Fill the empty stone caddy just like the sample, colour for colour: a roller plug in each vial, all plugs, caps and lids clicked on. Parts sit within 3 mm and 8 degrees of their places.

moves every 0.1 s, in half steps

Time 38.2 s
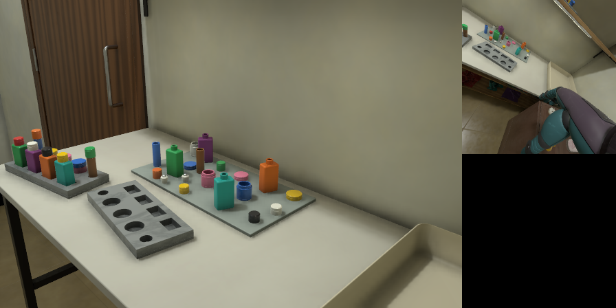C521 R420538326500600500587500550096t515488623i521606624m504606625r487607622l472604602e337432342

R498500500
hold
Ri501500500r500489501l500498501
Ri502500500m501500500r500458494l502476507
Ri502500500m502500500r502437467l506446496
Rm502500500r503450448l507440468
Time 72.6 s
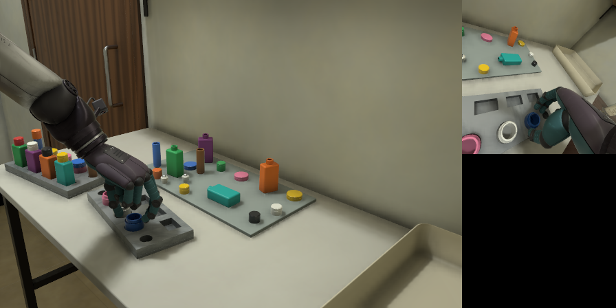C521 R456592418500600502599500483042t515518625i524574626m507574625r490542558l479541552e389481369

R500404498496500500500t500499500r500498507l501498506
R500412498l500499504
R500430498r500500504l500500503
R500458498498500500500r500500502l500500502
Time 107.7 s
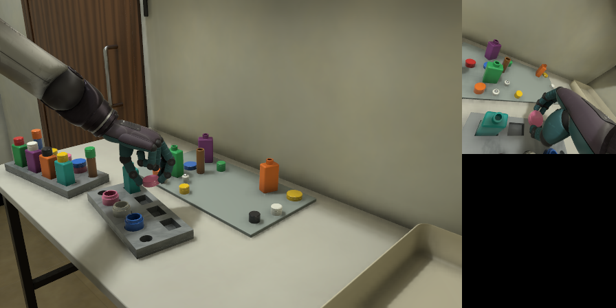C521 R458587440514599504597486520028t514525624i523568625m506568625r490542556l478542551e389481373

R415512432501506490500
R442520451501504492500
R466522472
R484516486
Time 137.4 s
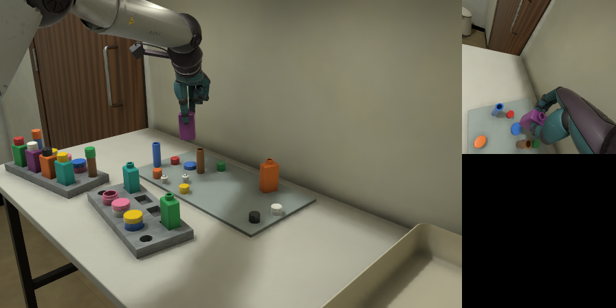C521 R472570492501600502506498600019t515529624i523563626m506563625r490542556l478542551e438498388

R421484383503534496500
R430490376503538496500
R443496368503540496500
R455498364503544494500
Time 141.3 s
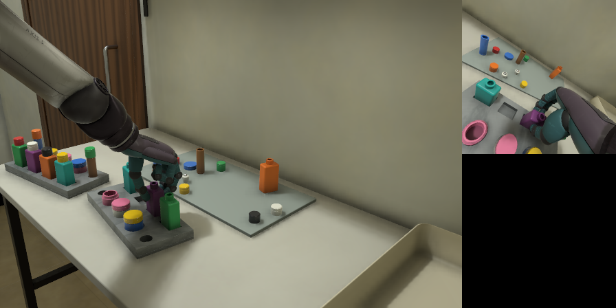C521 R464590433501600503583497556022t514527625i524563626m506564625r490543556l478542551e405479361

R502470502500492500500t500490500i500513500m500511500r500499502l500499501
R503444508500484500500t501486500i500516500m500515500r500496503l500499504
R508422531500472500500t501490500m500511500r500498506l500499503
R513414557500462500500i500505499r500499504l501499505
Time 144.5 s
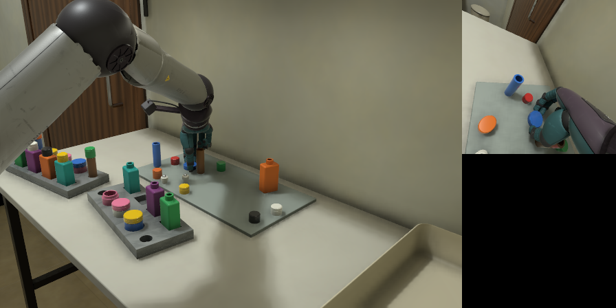C521 R476601493500600500491500600028t515524624i524568625m506567625r490540563l479539558e456514389

Rt501517496i499491498m500491497r500500497
Rr500500497l501501497
Rr500500497
R500486498r500500497l500500498
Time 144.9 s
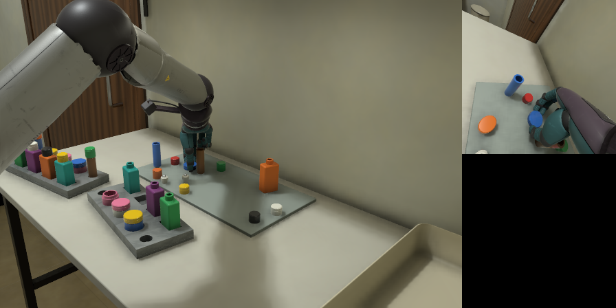C521 R476601493500600500491500600028t515524624i524567625m507567625r491540560l479540555e456514389

R500462496502498500500l500500498
R495430489504496500500r499501497l500500498
R487402477506494501500
R473392457508494501500l500501498
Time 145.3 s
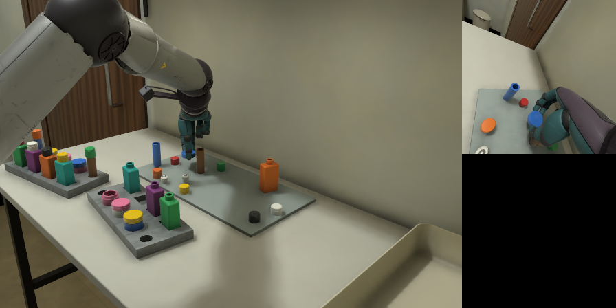C521 R474590492500600502489498599028t515524624i524567625m507567625r490541557l479540552e455510385

R458398437508492503500
R443416414508492503500r500502499l500501499
R433438399508492503500
R426460390508492503500
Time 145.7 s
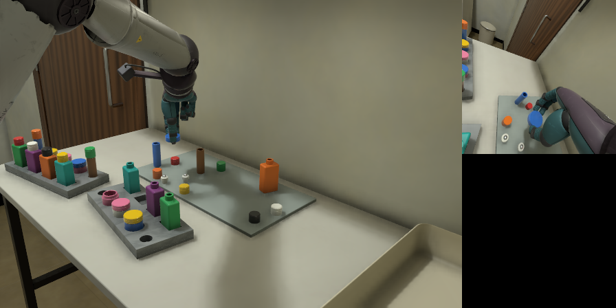C521 R466577479498600508485492599028t515524624i524567625m507567625r490543556l478541551e450499371

R422478387508490503500
R421492385508490503500
R421502383508490503500
R421512383508492503500
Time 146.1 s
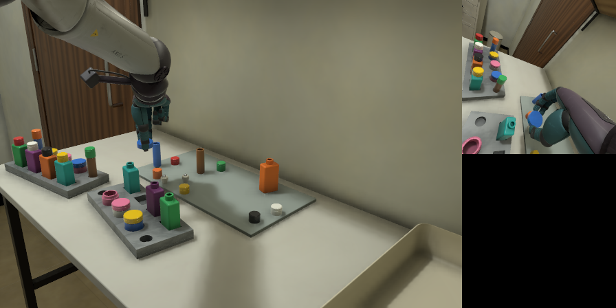C521 R453575460497599513480487597028t515524624i524567625m507567625r490543556l478541551e443491353

R421524385508492503500
R429542394506492503500
R439562411506490503500
R456572435506492503500
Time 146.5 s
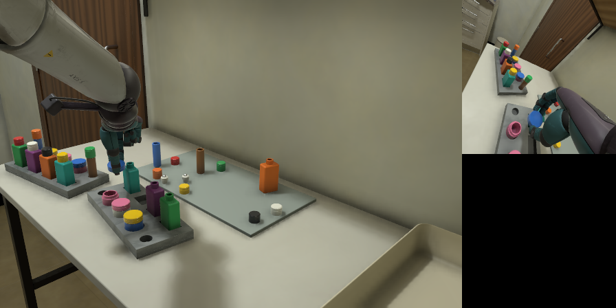C521 R442582444495598517476483596028t515524624i524567625m507567625r490543556l478541551e440491337

R473570461504494501500
R488554481
hold
hold
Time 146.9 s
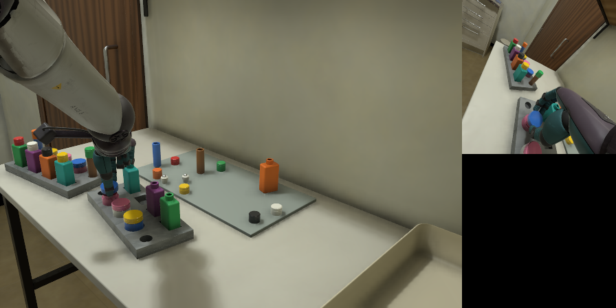C521 R440591441494598518475481595028t515524624i524567625m507567625r490543556l478541551e447496333

R498502498
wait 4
R500498500
hold
hold
hold
R498506498
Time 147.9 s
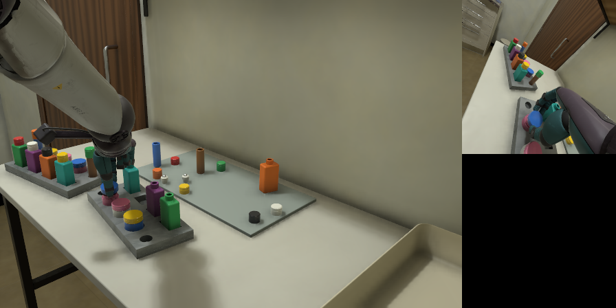C521 R440591441494598518475481595028t515524624i524567625m507567625r490543556l478541551e447496334

R498512500500500502500
R498512502
R499508506
R497504506496500499500
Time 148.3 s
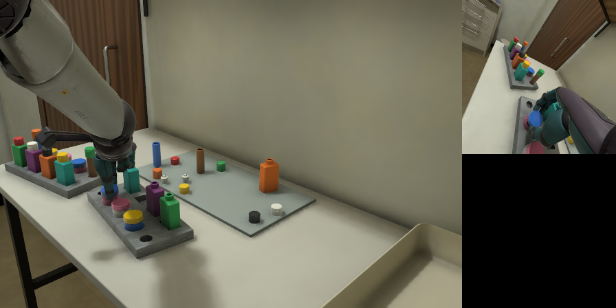C521 R439592442493598518475481595028t515524624i524567625m507567625r490543556l478541551e449497335

R497504506490500497500
R497504504481500494500
R497504504475500493500
R498502502477500493500
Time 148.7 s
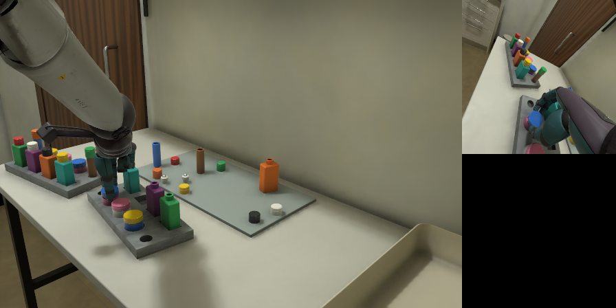C521 R439593442495599509474490596028t515524624i524567625m507567625r490543556l478541551e444492342

R498500502483500494500
R500500500490500497500
hold
hold
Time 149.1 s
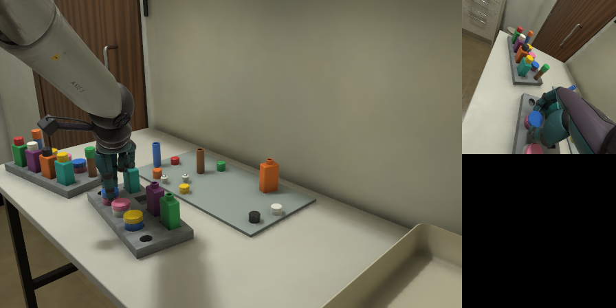C521 R439594443498600501474498597028t515524624i524567625m507567625r490543556l478541551e439489347

hold
Ri498491497m499492498
hold
R498498498t500509498i499496499m500496499
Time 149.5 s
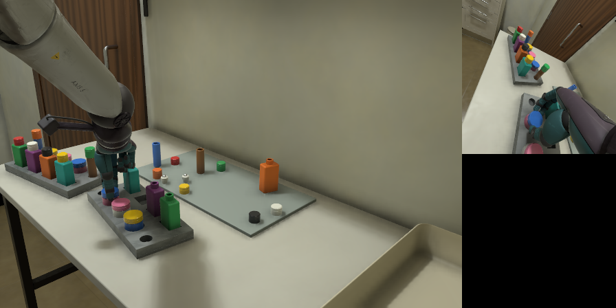C521 R439594442498600501474498597028t515524624i524567625m506567625r490543556l478541551e439489347

R498496498t500501500i501500500m501500500
R498494498t500498500i501502500m501502499
R500492498t500496500i500504500m500504499
R500486498t500493500i500509500m500509500r500499502l500499501
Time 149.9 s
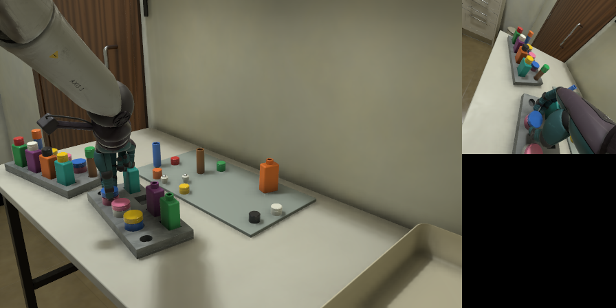C521 R439593442498600501474498597033t515521624i524569625m507569625r490543556l478541551e438489347

R500478498r500497503l501497503
R499474504504500500500t500498500i500504500m500505500r500498506l501498505
R496476515508500501500m500501500r500499504
R495480525512500501500r500500503l500500502
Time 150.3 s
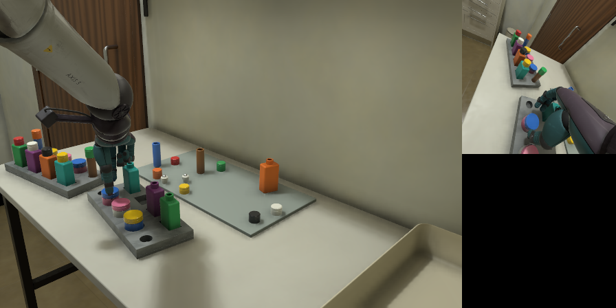C521 R439590443498600503474497597045t515517624i524576625m507577625r490540561l479539556e437488346

R494486533516500502500r500500502l500500502
R492494533516500502500r500500502
R493506523r500500502
R496516513r500500502l501500502
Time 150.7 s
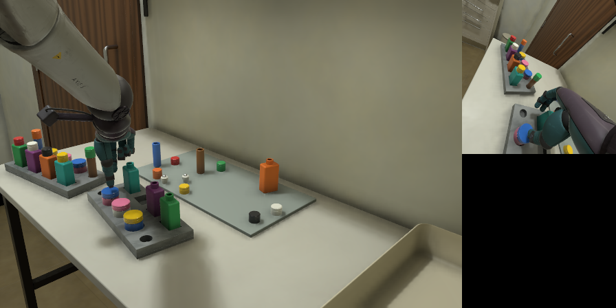C521 R438588449496599511474489596044t515517624i524576625m507577625r490540564l478539558e441490346

R498522502r500500502
R500522496502500500500
R499520494l500500501
R499522494
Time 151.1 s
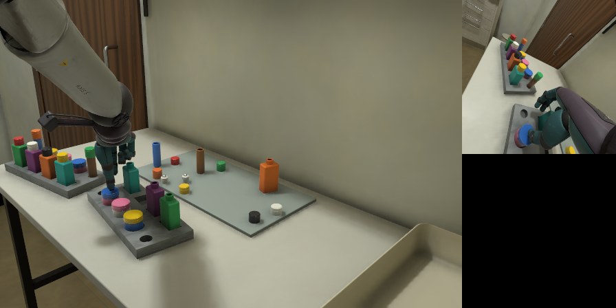C521 R438591449497599511474488596043t515519624i524576625m507577625r490540566l479539559e444492347

hold
R498520498t500497501
hold
hold
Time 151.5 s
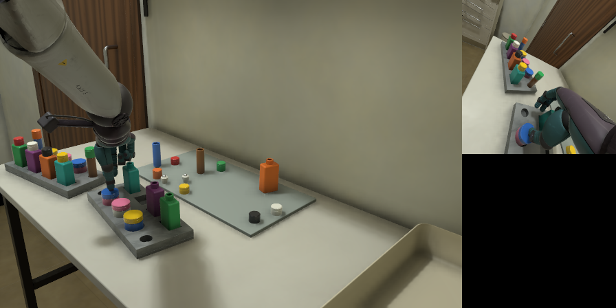C521 R438591449497599511474489596042t515520623i524576625m507577625r490540566l479539560e443491347

R498502500t500495502
R499488504
R499480504t500494502
R500472502
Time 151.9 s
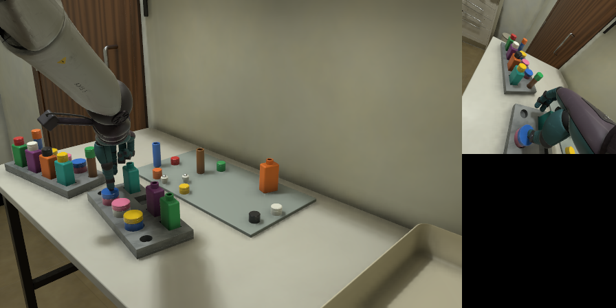C521 R438590450497599511474489596046t515516625i524576625m507577625r490540566l479539560e442491346

R506456501502498500500t500500499
R521442504t500503499
R552432514498494498500
R586436524496492499500
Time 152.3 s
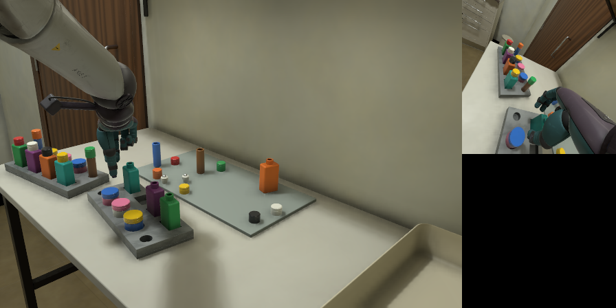C521 R441582451497599511473488596045t515517625i524576625m507577625r490540566l479539560e439489344

R617448530496492499500
R633466532494492499500
R641480529494492499500
R642490527494490497500
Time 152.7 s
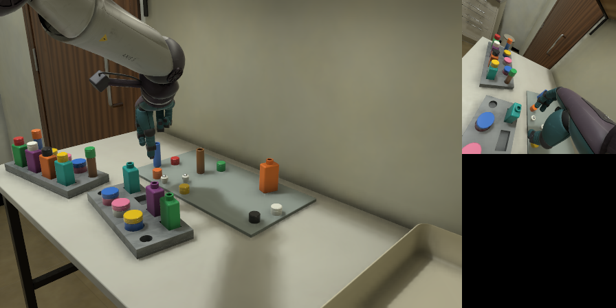C521 R461575456497600508468491594045t515517625i524576625m507577625r490540566l479539560e447494349

R644496525496490497500
R644498521496490497500
R645500518496492497500
R645500514496492497500
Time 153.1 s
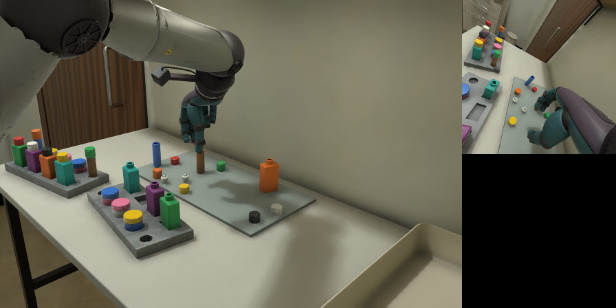C521 R484574460498600505463494593045t515517625i524576625m507577625r490540566l479539560e459504357

R645502512496492497500
R644506509494492497500
R640512507494492497500
R629520502496492499500
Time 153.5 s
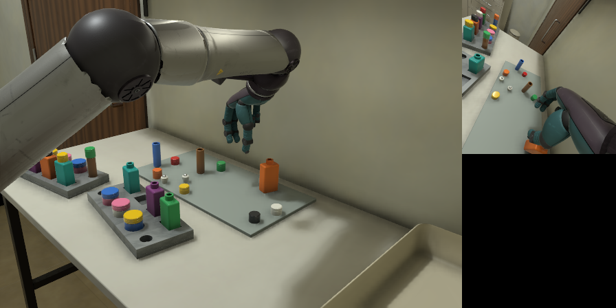C521 R508575462499600502458498591045t515517625i524576625m507577625r490540566l479539560e469518368

R599530500496494499500
R564536498498496498500
R532528498
hold
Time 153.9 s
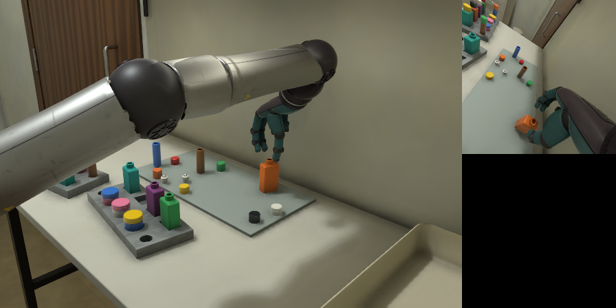C521 R522581462499600500456499590045t515517625i524576625m507577625r490540566l479539560e473531379

hold
R500500498
hold
hold
R498528498500498498500t500512500i499488500m500488500
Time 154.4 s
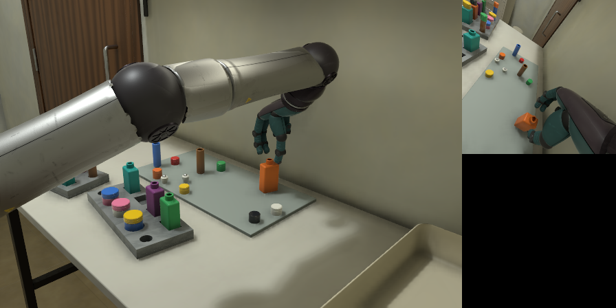C521 R522581462500600500456500590044t515517625i524576625m507576625r490540566l479539560e473532379

R498554498
R498560498t500512500i500488500m500488500
R498542498t500503499i500498499m499498499
Rt501508498i500496499m499497499r500500498l500501498
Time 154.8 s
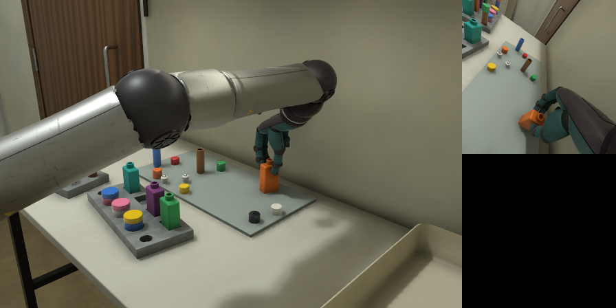C521 R522589462500600500455500589022t515528625i524565625m506565625r490540566l479539560e474534378

Rt502515495i499494498m499494497r500500497l501500497
Rt502516495i499493498m500493497r500500497l501500497
Rt501516495i499492498m500492497r500500497l501500497
Rt501515496r500500497
Rr500500497l500500498
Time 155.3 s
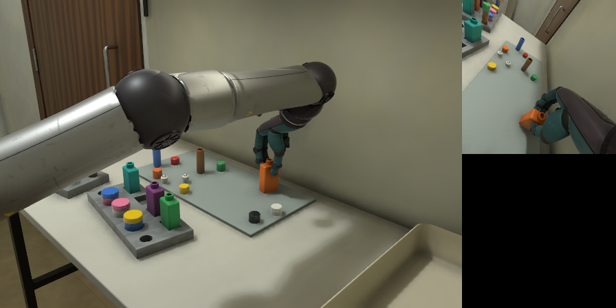C521 R522590462500600500455500589019t515530624i524564625m506564625r490540561l479539555e474534378

Rr500500497l500500498
hold
Rr500501498l500501498
hold
R494488499500506500500
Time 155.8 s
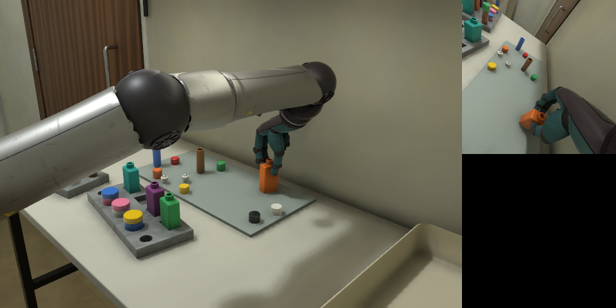C521 R522590462500600500455500589019t515530624i524564625m506564625r490541558l479540552e474534378

R488466499502516498500m500493498r499501499l500501499
R472446499504528498500
R450438500505538495500
R427448499505544495500r500501499l500501499
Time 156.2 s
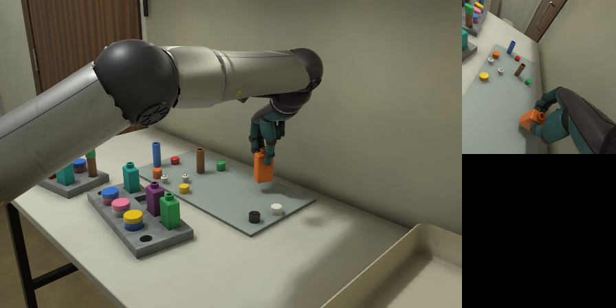C521 R517582462502600502469499595019t515530624i524564625m507564625r490541557l478541552e472524372

R413462497503548496500
R406474493503550496500
R404482492505550495500
R404488488505550495500
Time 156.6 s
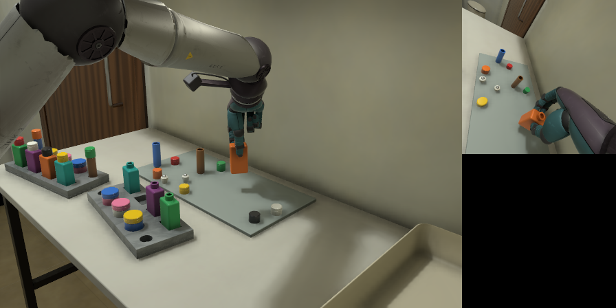C521 R503578462505600503496497600019t515530624i524564625m507564625r490542556l478542551e459505362

R403494484506550497500
R403496482504550498500
R405498479503548496500
R406498475503548496500
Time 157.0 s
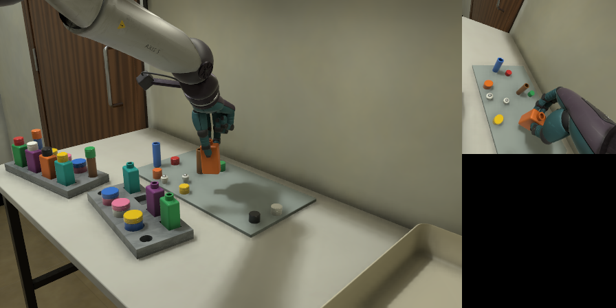C521 R488578459508600503524495597019t515530624i524564625m507564625r490542556l478542551e441491361

R408500471505548495500
R410500469505550495500
R413500468503548496500e367462514
R417500468503546496500e382474506
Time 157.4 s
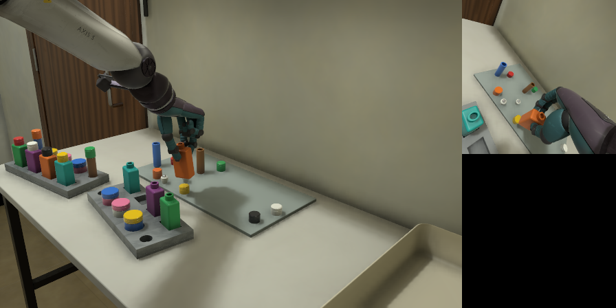C521 R473578454512599503549492587019t515530624i524564625m507564625r490542556l478542551e419482364

R423502465503544496500e401482496
R425504465506544497500
R425510461506546497500
R424516459505546495500
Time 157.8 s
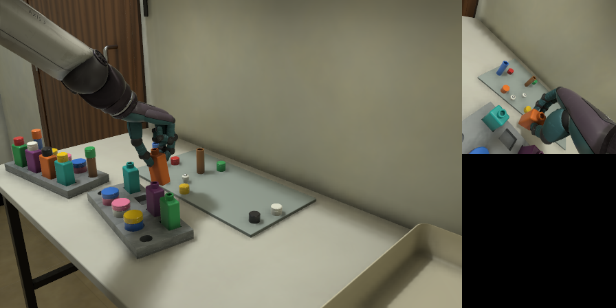C521 R461580448514599502569489572019t515530624i524564625m507564625r490542556l478542551e404479363

R439526465503542496500
R457532475503534496500
R476528485504524498500
Rt502515496i498491498r500501499
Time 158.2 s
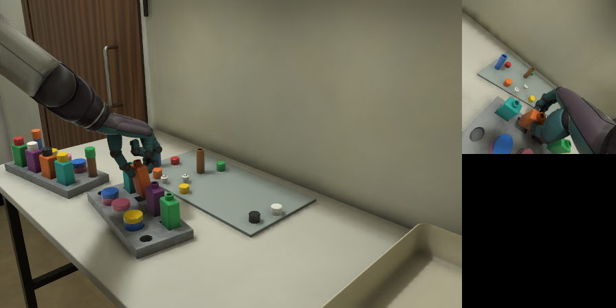C521 R454584445517599501580486558019t515530624i524564625m507564625r490542556l478542551e400479363

hold
hold
hold
hold
R502506498502500500500
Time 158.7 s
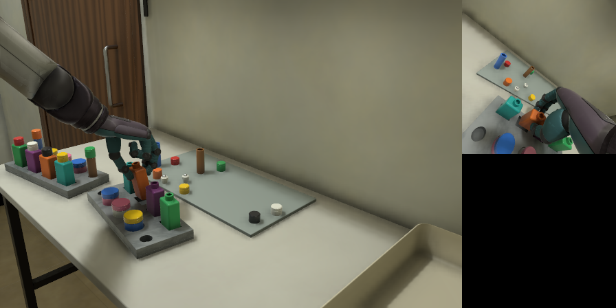C521 R454585444517599501581486557019t515530624i523563626m507564625r490543556l478542551e400479363

R502512498504500500500
R498514498
R494508499
R496506499501500506500
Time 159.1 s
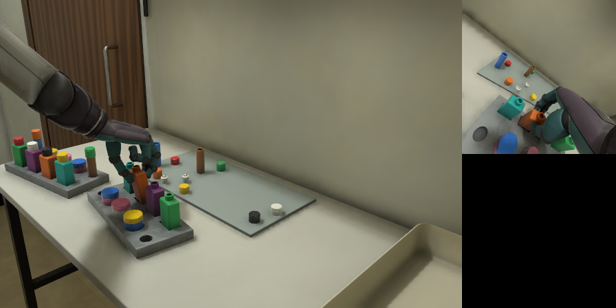C521 R453587445517599503581485556019t515530624i523563626m507564625r490543556l478542551e401479365

R502506498501500512500
R512508499500500518500
R516510498499500522500
R516512498499500522500
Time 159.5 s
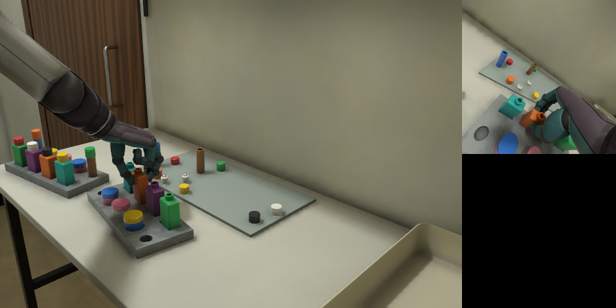C521 R454588445507600502582493556019t515530624i523563626m507564625r490543556l478542551e402480365

R514514498500500518500
R510510499
hold
hold
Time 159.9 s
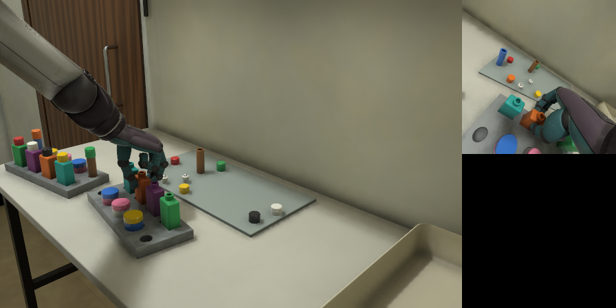C521 R456590445501600502583498556019t515530624i523563626m507564625r490543556l478542551e404480367

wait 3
R500502496
hold
R500502496
R500502496
hold
hold
R500500496t501508498i499496499m500496499
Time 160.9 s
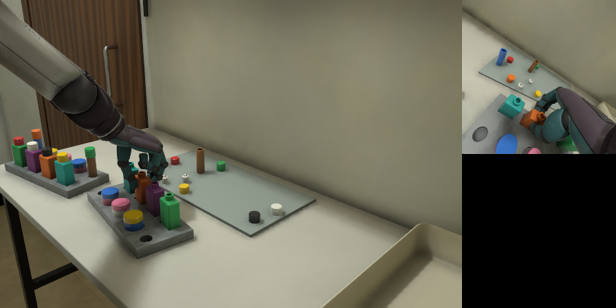C521 R456590445501600503583498556019t515530624i523564626m507564625r490543556l478542551e404480367

Rt500499500i500499500m500499500
R500498496t500498500i500502500m500502500
R500492498t500496500i500504500m500504500
R502474498500502500500t500493500i500509500m500508500r500499502l500499501
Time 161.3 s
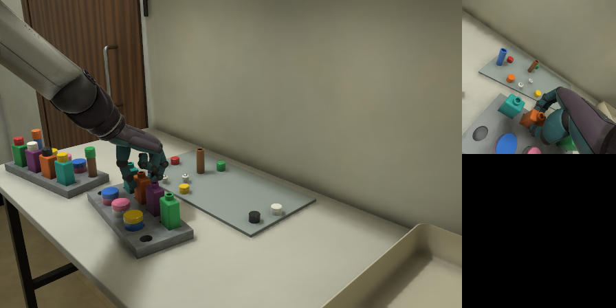C521 R455590445501600502583498556026t515526624i523567626m507567625r490543556l478542551e404480366

R504450501500506500500r500498506l501497503
R520426512498510500500t500496500i500504500r500499504l500499504
R535416526498514502500t500499500r500497504l500499503
R562434547498518502500r500499505l501500505
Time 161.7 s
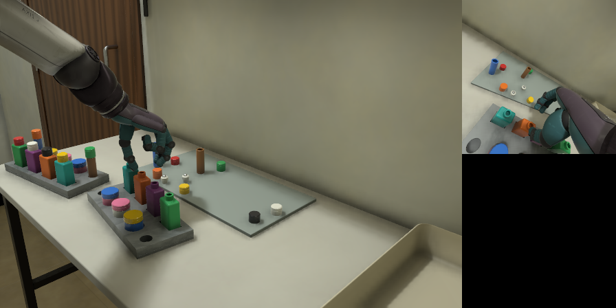C521 R459579447501600502586499551037t515521624i523573626m507573625r490540561l478540555e403479363

R580464559498520502500
R582514562498520500500r500501503l501500504
R575554555498520500500r500500502
R553584538498520500500r500500501
